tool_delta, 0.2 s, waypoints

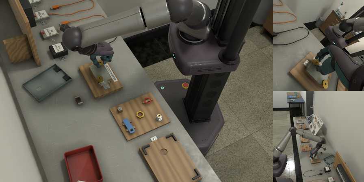R -90 952 842, 0 100 0, 74 0 68, 17, tips 6 30 123, 23 64 125, 6 60 125, -10 43 56, -22 42 51. Base. Camera 1013, 4 80 59, 100 -6 0

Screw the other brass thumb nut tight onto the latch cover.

R501500500500500500512t505494500i500506500m500509500r500499502l500500502 B500500500
